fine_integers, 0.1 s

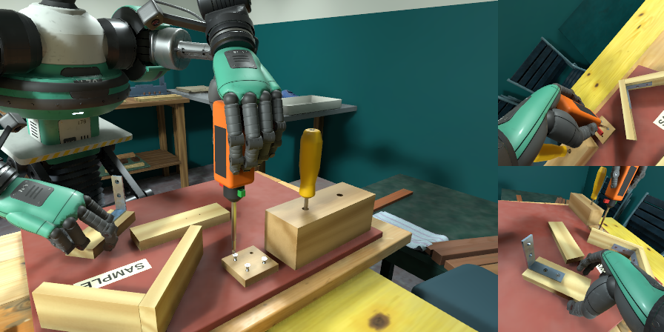R 395 -181 32, -10 37 -93, 89 45 8, 58, tips 15 10 124, 24 83 126, 7 83 125, -10 40 66, -22 39 59. L 609 -78 185, -3 -1 -100, -81 58 2, 33, tips 27 -25 124, 20 -76 125, 4 -71 125, -12 -67 121, -28 -71 109. Base. Camera 862 -392 312, -55 76 -33, 81 59 0
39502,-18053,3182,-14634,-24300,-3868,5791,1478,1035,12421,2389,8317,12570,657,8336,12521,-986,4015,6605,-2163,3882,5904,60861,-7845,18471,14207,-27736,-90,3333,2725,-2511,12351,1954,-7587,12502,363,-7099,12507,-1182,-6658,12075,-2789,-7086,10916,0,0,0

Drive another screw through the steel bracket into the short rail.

39471,-18053,3195,-14636,-24304,-3870,5773,1498,1070,12469,2391,8342,12571,649,8361,12517,-989,4006,6602,-2120,3896,5854,60835,-7838,18582,14210,-27741,-89,1849,2652,-6602,10457,2076,-5278,11914,405,-5775,12036,-1187,-6531,12030,-2782,-7073,10915,2,8,3
